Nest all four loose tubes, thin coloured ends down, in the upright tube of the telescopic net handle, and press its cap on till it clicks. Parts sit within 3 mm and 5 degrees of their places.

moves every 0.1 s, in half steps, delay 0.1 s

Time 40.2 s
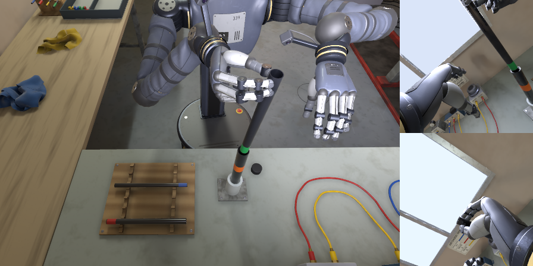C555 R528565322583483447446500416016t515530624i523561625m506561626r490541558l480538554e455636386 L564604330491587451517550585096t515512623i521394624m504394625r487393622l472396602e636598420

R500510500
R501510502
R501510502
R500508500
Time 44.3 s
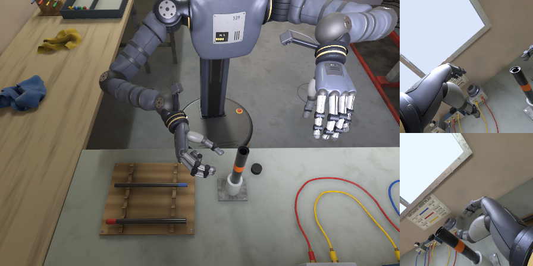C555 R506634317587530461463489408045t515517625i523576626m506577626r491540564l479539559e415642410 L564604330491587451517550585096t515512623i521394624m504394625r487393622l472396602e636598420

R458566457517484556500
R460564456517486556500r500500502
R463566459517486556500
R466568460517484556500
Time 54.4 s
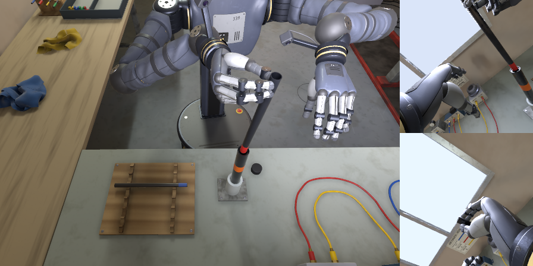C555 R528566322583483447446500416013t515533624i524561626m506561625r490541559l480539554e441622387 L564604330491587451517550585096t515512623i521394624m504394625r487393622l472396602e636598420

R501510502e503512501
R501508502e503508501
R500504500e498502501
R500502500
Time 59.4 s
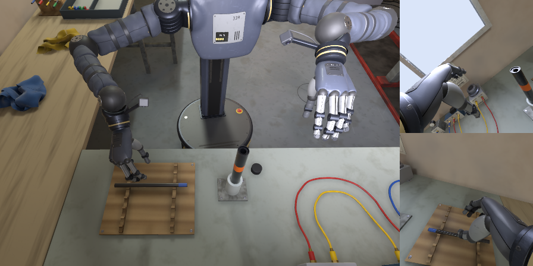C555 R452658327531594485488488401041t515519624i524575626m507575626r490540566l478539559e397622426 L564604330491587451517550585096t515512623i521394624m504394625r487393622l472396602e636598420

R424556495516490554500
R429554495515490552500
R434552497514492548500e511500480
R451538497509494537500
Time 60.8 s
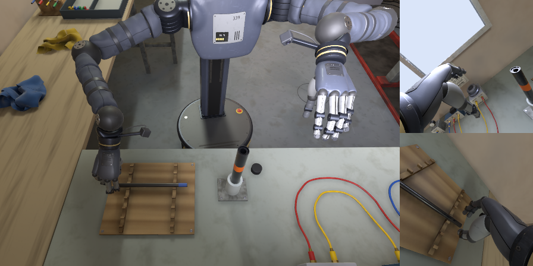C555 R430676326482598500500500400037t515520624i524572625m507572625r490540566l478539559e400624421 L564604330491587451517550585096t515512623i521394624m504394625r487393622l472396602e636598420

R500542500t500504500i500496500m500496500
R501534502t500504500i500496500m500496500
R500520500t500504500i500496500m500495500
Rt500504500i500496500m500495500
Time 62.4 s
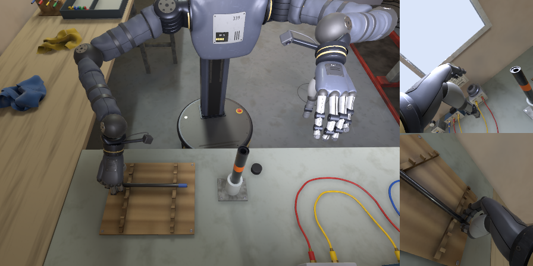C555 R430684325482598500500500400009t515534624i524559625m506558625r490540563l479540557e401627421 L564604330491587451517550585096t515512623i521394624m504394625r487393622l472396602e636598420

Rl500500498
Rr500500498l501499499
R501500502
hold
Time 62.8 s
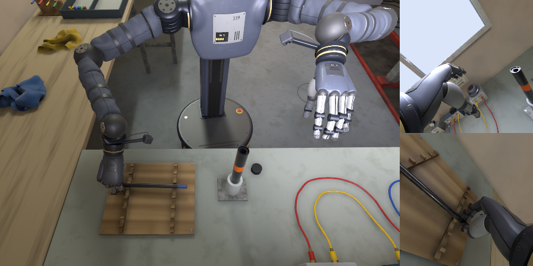C555 R430684326482598500500500400009t515534624i524559625m506558625r490540560l479539554e401627421 L564604330491587451517550585096t515512623i521394624m504394625r487393622l472396602e636598420

hold
hold
hold
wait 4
R500490500
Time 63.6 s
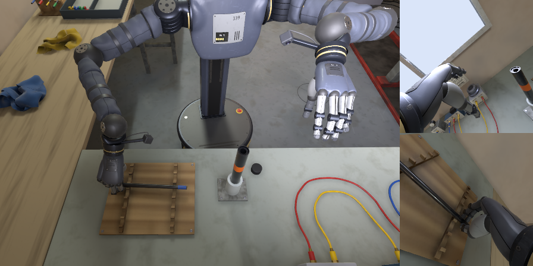C555 R430684326482598500500500400009t515534624i524559625m506558625r490540560l480539554e401627421 L564604330491587451517550585096t515512623i521394624m504394625r487393622l472396602e636598420

R500478500
R502456499500498500500
R504440498499496503500
R515424494492494508500
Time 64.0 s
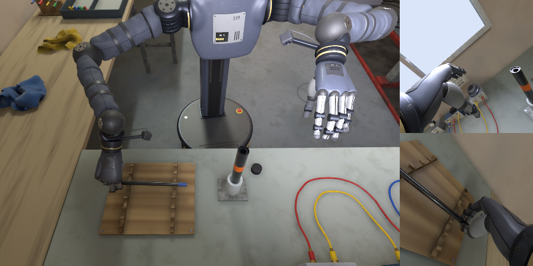C555 R430677325482598499501500400009t515534624i524559625m506557625r490540560l480539554e401625421 L564604330491587451517550585096t515512623i521394624m504394625r487393622l472396602e636598420

R526418489488488514500
R535412485484484520500e506476484
R541408483483482522500e509478481
R543408484481482523500e514486477
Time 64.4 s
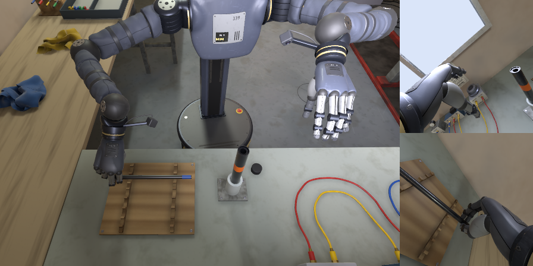C555 R436659322471595488511491401009t515534624i524559625m506557625r490540560l480539554e401621419 L564604330491587451517550585096t515512623i521394624m504394625r487393622l472396602e636598420

R546410485481482523500e514482477
R547412487481482523500e516482476
R547412489481480523500e518484475
R548412491481480523500e520482474
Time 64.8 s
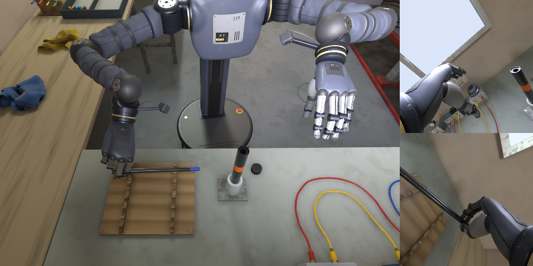C555 R446638319458586470527480406009t515534624i524559625m506557625r490540560l480539554e404617414 L564604330491587451517550585096t515512623i521394624m504394625r487393622l472396602e636598420

R548412491481482523500e520478474
R551412492481482523500
R552414494481482523500
R552414495481482523500
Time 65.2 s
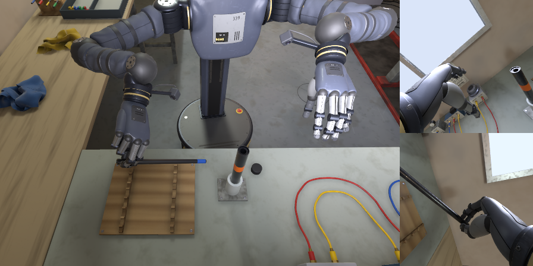C555 R458616316449570450546473416009t515534624i524559625m506557625r490540560l480539554e410612407 L564604330491587451517550585096t515512623i521394624m504394625r487393622l472396602e636598420

R552416495481482523500
R553416497483480522500
R554416499483480522500
R556418500481482523500e525468481
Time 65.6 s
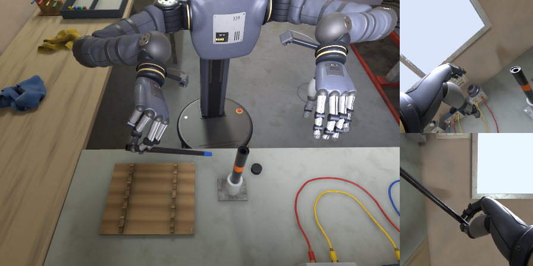C555 R468599315447555436561472426009t515534624i524559625m506557625r490540560l480539554e414608403 L564604330491587451517550585096t515512623i521394624m504394625r487393622l472396602e636598420

R556418500480482524500e525466483
R555418503481480521500e526468485
R556422505481480523500e525468487
R559422506481480523500e524464490
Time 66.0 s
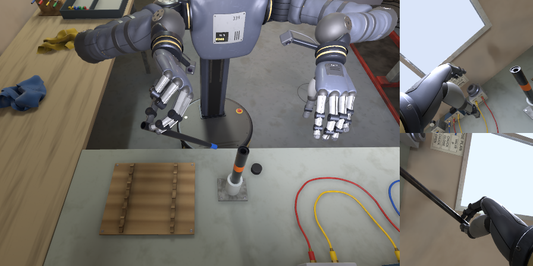C555 R480580315449536422575474439009t515534624i524559625m506557625r490540560l480539554e420601399 L564605330491587451516550585096t515512623i521394624m504394625r487393622l472396602e636598420

R560422508481480523500e528468488
R558426508481480523500e526474489
R558436510481482523500e525472492
R559454512483484520500
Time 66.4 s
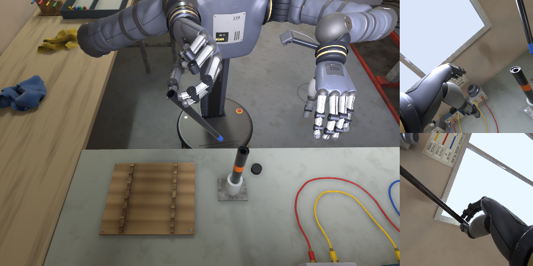C555 R494563316457515411587481455009t515534624i524559625m506557625r490540560l480539554e426594397 L564604330491587451516550585096t515512623i521394624m504394625r487393622l472396602e636598420

R563476515484484518500
R563498517485486517500
R562510518487486516500
R562514519488486514500
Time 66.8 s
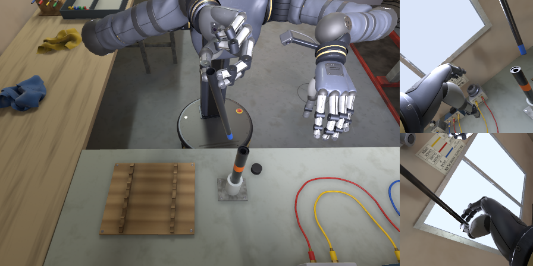C555 R510559319467497405594490468009t515534624i524559625m507557625r490540560l480539554e432591394 L564604330491587451517550585096t515512623i521394624m504394625r487393622l472396602e636598420

R562514519488488514500
R561514520488488514500
R555514518488488514500e518496492
R540510513491492510500e516492496
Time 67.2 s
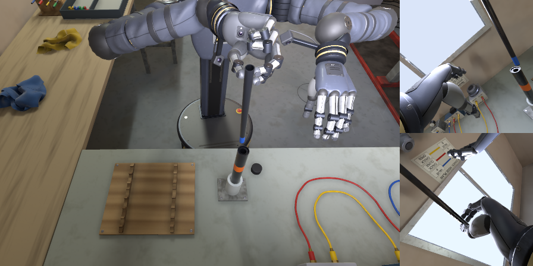C555 R522561323476487404597497476009t515534624i524559625m506557625r490540560l480539554e436592392 L564604330491587451517550585096t515512623i521394624m504394625r487393622l472396602e636598420

R525504509494496507500e511498495
R513502505
hold
R498500501500498500500
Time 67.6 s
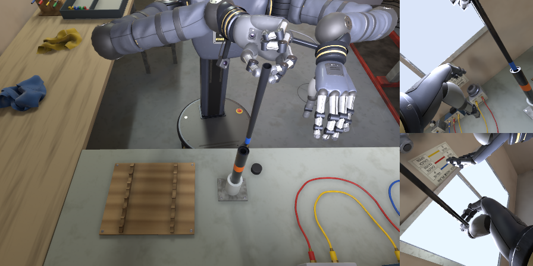C555 R527562325479483404598500479009t515534624i524559625m506557625r490540560l480539554e439591391 L564604330491587451517550585096t515512623i521394624m504394625r487393622l472396602e636598420

hold
hold
hold
hold
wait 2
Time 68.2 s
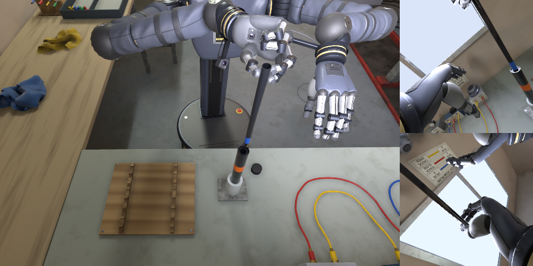C555 R527562325480483404598500480009t515534624i524559625m506557625r490540560l480539554e438591391 L564604330491587451517550585096t515512623i521394624m504394625r487393622l472396602e636598420

R499500498
R498502494
R497504493
R496504491
R494502492
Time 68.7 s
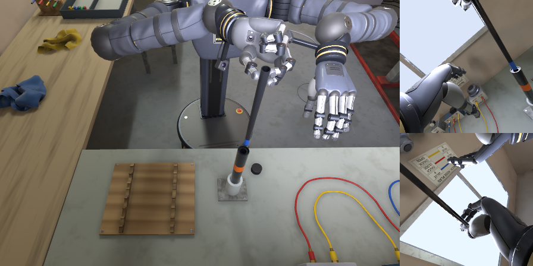C555 R526563324480483404598500480009t515534624i524559625m506557625r490540560l480539554e438592391 L564604330491587451517550585096t515512623i521394624m504394625r487393622l472396602e636598420

R494502492
R496504491
R496504491
R497504493
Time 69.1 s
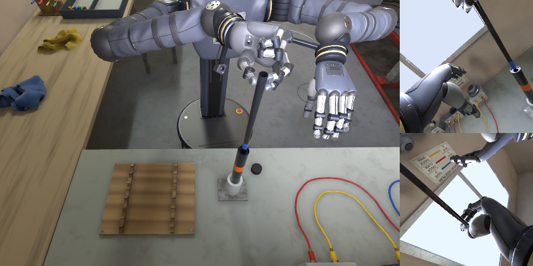C555 R525563322480483404598500480009t515534624i524559625m506557625r490540560l480539554e438593391 L564604330491587451517550585096t515512623i521394624m504394625r487393622l472396602e636598420

R498508496
R500510500
R501512502
R500512500
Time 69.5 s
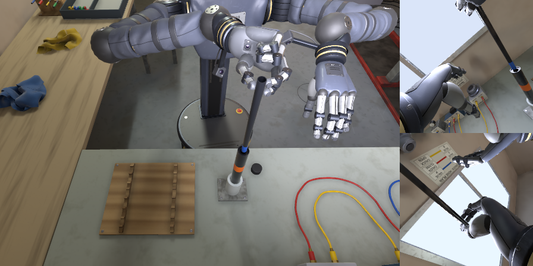C555 R525565321480483404598500480009t515534624i524559625m506557625r490540560l480539554e437594391 L564604330491587451517550585096t515512623i521394624m504394625r487393622l472396602e636598420

R500510500
R498508501
R498508501
R500508500
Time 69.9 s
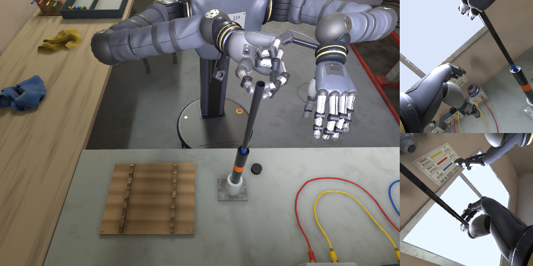C555 R525567321480483404598500480009t515534624i524559625m506557625r490540560l480539554e437595390 L564604330491587451517550585096t515512623i521394624m504394625r487393622l472396602e636598420

hold
hold
hold
R502504506498502501500
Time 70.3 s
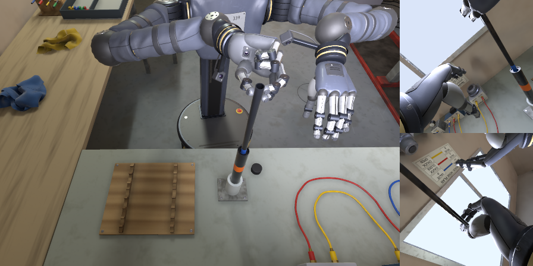C555 R525568321480483404598500480009t515534624i524559625m506557625r490540560l480539554e437596390 L564604330491587451517550585096t515512623i521394624m504394625r487393622l472396602e636598420

R504512509496500502500
R508526514493500505500
R510538518492500506500
R509554516493500505500
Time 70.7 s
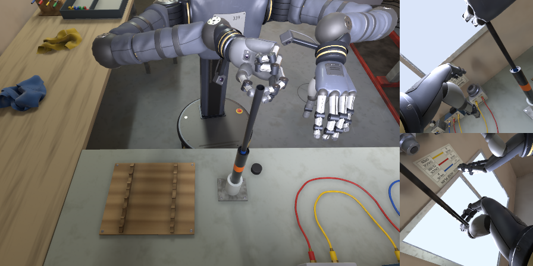C555 R526572323480479404598502479009t515534624i524559625m506557625r490540560l480539554e437598390 L564604330491587451517550585096t515512623i521394624m504394625r487393622l472396602e636598420

R505566511494500502500e495536498
R502578506496500502500
R501586502
R501590502
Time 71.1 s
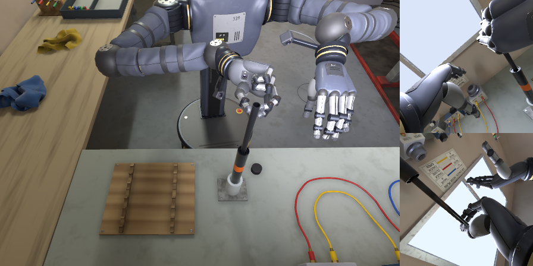C555 R527588325481475405598503480009t515534624i524559625m506557625r490540560l480539554e436606389 L564604330491587451516550585096t515512623i521394624m504394625r487393622l472396602e636598420

R500590500
R500588500e497546503
R501582502e502542504
R501568502
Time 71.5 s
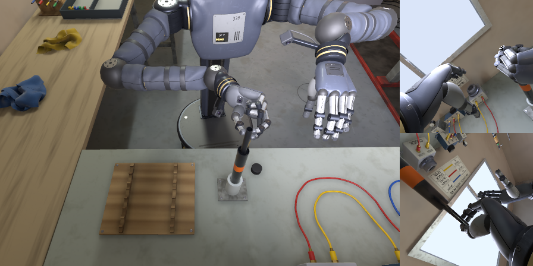C555 R527607325481475405598503480009t515534624i524559625m506557625r490540560l480539554e435618390 L564604330491587451517550585096t515512623i521394624m504394625r487393622l472396602e636598420

R500554500
R500536500
R500520500
hold
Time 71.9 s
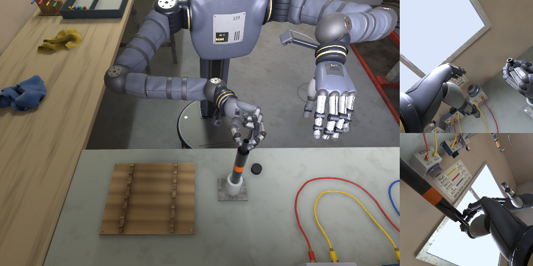C555 R527618325481475405598503480009t515534624i524559625m506557625r490540560l480539554e435626391 L564604330491587451517550585096t515512623i521394624m504394625r487393622l472396602e636598420

hold
R500500500
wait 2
Lr500502500
Li501500500m501500500r500520501l501508504
Li502500500r501552487l503537506
Li502500500m502500500r502562458l507561486
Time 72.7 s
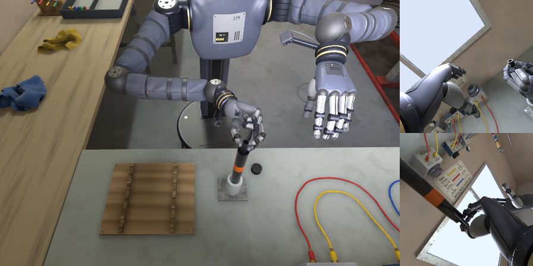C555 R527618325481475405598503480009t515534624i524559625m506557625r490540560l480539554e435627391 L564604330491587451517550585096t515512623i521394624m504394625r488399622l472397603e636598420

Lr502542447l506554460
Lr502515460l505527455
Lr501502486l501504473
Lr500500498l500500491
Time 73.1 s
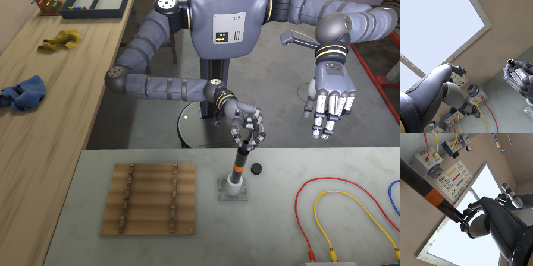C555 R527618325481475405598503480009t515534624i524559625m506557625r490540560l480539554e435627391 L564604330491587451516550585096t515512623i523394624m506394625r490460572l479462572e636598420

Rt501509497i499495498m500495498l500499500 Lt500496501i501507501m500504500r500500497l500500495
R500498500t500503499i500498499m500498499l500499500 L499508503t500488501i501515501m500512500
R500496500t500499500i500501500m500501500l500501500 L500520504502498499500t500489501i500514501m500512500
R501494502t500498500i500503500m500502500l500501500 L501536508506496500500t500487500i500511500m500512500
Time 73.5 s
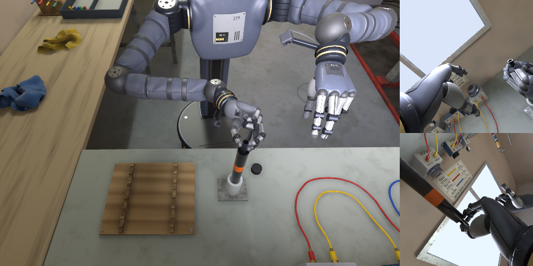C555 R527618325481475405598503480010t515533624i524558625m507557625r490540560l479538554e435627391 L564605331491587451517550585092t515507624i524402626m506399625r490460567l479461560e637598420

R500492506t500497500i500504500m500504500 L501548513507496501500t500494500i500504500m500506500
R502488516t500496500i500504500m500504500 L500554515506496500500t500494500i500503500m500505500
R503482527t500489500i500512501m500514500r500500502l500500502 L500558515508496499500t500498500i500499500m500501500
R492478538505502496500t500481501i500519501m500520500 L500558515509494501500t500491500i500503500m500503500r500499499l500499499
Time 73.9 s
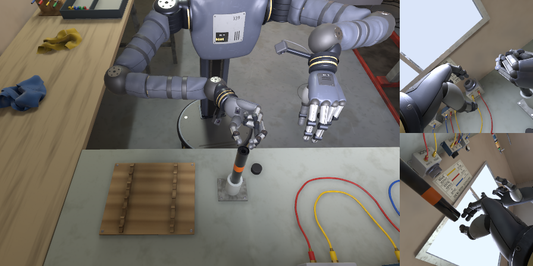C555 R528616327481475405598503480017t515530624i524562625m507561626r490540560l479539554e435626391 L564615333492589455514546588070t515496624i524412626m506410625r490460566l479461560e638602420

R474478541511502489500t500480500i500521500m500521499 L500558515509494501500t500498500i500501500m500503500r500499500l500499500e503512501
R444480537516502480500m499514500r500500502l500500502e452488525 L500558515508496499500t500493500i500503500m500504500r500500499l500500499
R420480531521504474500e433482537 L500558515508496499500t500502500i500500499m500501500r500500501l500500501
R412482524526506469500r500500502 L500558515508494499500i500500499
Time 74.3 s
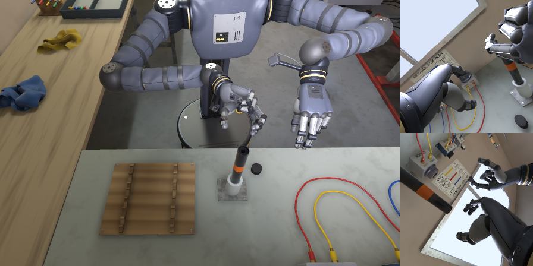C555 R521612335478484404598496479059t515510624i524584625m507584625r490540562l478539556e429624393 L565628337494592460511540591062t515491624i524414626m506413625r490460566l478461559e639606421

R419482519529506466500m500501500r500500502l501500502 L499558513508494499500i500499500
R434484514531506461500r500500502 L499558513509496501500
R453484511534506457500r500500502 L499558513511494500500
R464484507538506456500 L494558511511492500500
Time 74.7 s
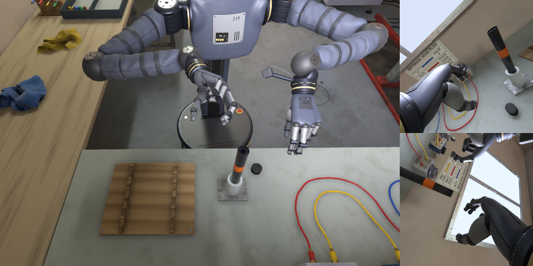C555 R504610339474511404593477472064t515507624i524586625m506586626r490540564l479539559e415621402 L564641340495594466507534594064t515492624i524414625m506413625r490460566l478461560e639612421

R469484504540506455500e481478517 L486558508513492499500e483514485
R470486502539506453500e484478518 L479554502514492498500
R468486502539506453500 L473552498517490499500
R468486502539506453500 L471554499517490499500
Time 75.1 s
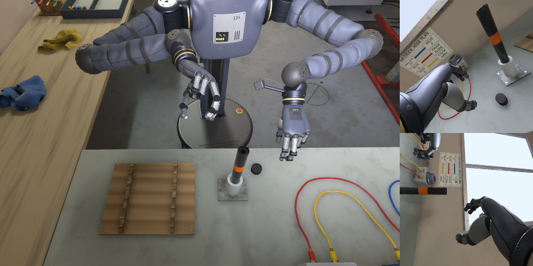C555 R497607341480547414580457458064t515507624i524586625m506586626r490540566l479539559e411617407 L562654342498597475502525597064t515492624i524414625m506413625r490460566l478461560e635615417

R468486502537506454500 L471554499517490499500
R468486502538506456500 L473554498517490499500
R468488502540506455500 L473554498517490499500
R470488500538506456500 L471550499515490500500
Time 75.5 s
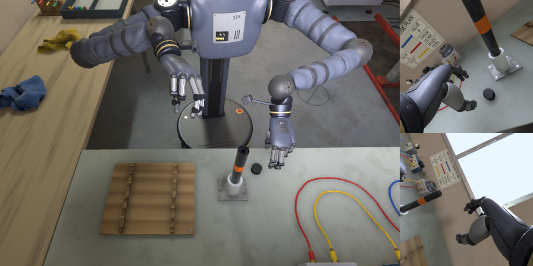C555 R490606342498574433561447440064t515507624i524586625m506586626r490540566l479539559e406615412 L556666342499599488494512599064t515492624i524414625m506413625r490460566l478461560e626620411

R470490500535506459500 L474548500514490498500
R478494500526504469500 L482536499511492500500
R486496502516502480500 L489522500506496500500e484506492
R494498502507502491500 L496510500e494498496
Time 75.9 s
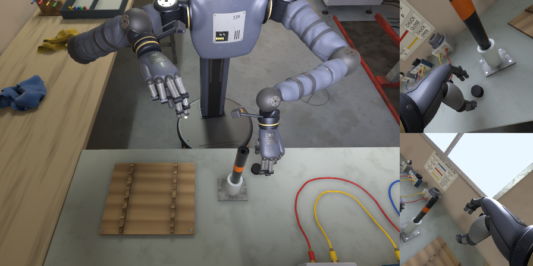C555 R485604343520586453542449425064t515507624i524586625m506586626r490540566l479539559e403615416 L550676342500600499487501599064t515492624i524414625m506413625r490460566l478461560e618624407

hold
hold
hold
hold
L500512500t500495500i500505500m500505500
